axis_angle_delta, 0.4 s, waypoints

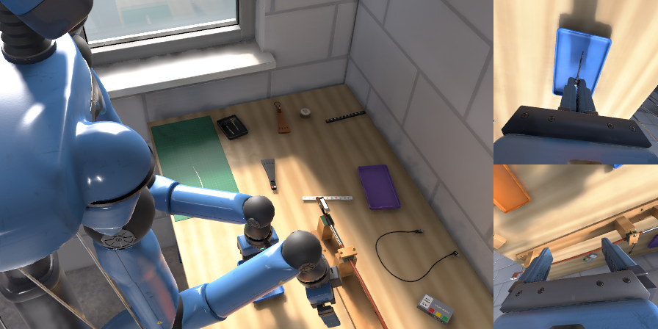R 454 -308 988, 33 -8 -94, 34 94 4, 94. L 393 -78 841, 1 0 -100, -100 8 -1, 8. Camera 52 -764 2040, 28 62 -73, 91 -41 0

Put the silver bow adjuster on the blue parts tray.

right position: 0.0 0.0 0.0
left position: -0.1 -0.1 -0.7; rotation: -0.96 -0.28 -0.09 0.2; gripper: 0.0
